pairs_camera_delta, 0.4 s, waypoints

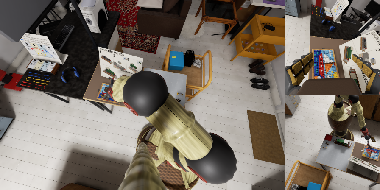R -298 -65 869, -56 -25 79, 34 -94 -6, 132. Base. Camera 1003, 0 -36 -93

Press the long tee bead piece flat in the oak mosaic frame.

done
